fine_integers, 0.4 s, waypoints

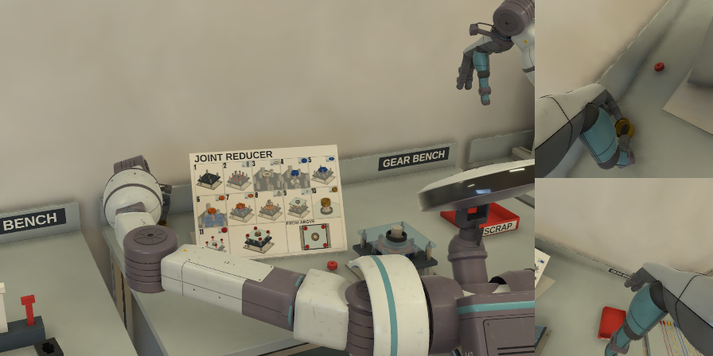R 720 -221 459, 0 0 -100, 100 0 0, 119, tips 21 -13 152, 30 130 154, 6 130 155. L 908 611 9, 3 -1 -100, -94 34 -3, 20, tips 25 -29 133, 26 -86 134, 9 -54 89. Base. Camera -960 575 959, 91 -14 -39, -14 -99 2
71960,-22062,45891,22185,22191,24,11900,2128,-1347,15194,2995,12958,15361,573,13024,15451,90843,61080,921,-17972,25527,-393,1996,2453,-2920,13250,2551,-8557,13449,861,-5355,8910,0,0,0

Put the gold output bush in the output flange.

71972,-22097,45884,22186,22191,24,11900,2126,-1344,15195,2996,12954,15362,572,13019,15452,90854,61037,3732,-17918,25571,-387,471,2465,-3489,13133,2633,-7858,13263,862,-5384,8375,-5,-12,-2
